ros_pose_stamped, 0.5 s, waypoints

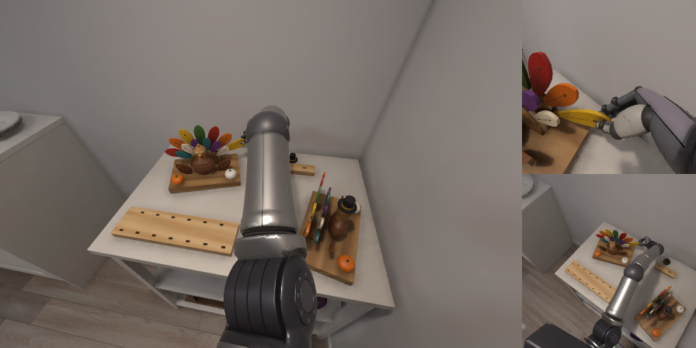R 282 -740 958, 59 21 -78, 35 -94 1, 1, tips 13 31 104, 21 44 106, 6 46 105, -9 36 47. Base. Head -78 45. Camera 68 -82 1455, 15 -69 -71, -98 -21 0
pose: {position: {x: 0.2824, y: -0.7403, z: 0.9581}, orientation: {x: -0.928, y: -0.171, z: -0.327, w: 0.053}}
gripper: {position: 0.0011}
thumb: {thumb_x: 0.0126, thumb_y: 0.0312, thumb_z: 0.1044}
index: {index_x: 0.0208, index_y: 0.0440, index_z: 0.1056}
middle: {middle_x: 0.0059, middle_y: 0.0457, middle_z: 0.1050}
ring: {ring_x: -0.0091, ring_y: 0.0360, ring_z: 0.0467}
base: {forward: 0.0000, left: 0.0000, turn_left: 0.000}
head: {pan: -1.357, tilt: 0.785}

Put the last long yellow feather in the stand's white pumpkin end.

pose: {position: {x: 0.2867, y: -0.7397, z: 0.9557}, orientation: {x: -0.930, y: -0.161, z: -0.327, w: 0.054}}
gripper: {position: 0.0000}
thumb: {thumb_x: 0.0161, thumb_y: 0.0472, thumb_z: 0.0983}
index: {index_x: 0.0183, index_y: 0.0358, index_z: 0.1027}
middle: {middle_x: 0.0046, middle_y: 0.0396, middle_z: 0.1025}
ring: {ring_x: -0.0091, ring_y: 0.0361, ring_z: 0.0466}
base: {forward: -0.0001, left: -0.0001, turn_left: 0.000}
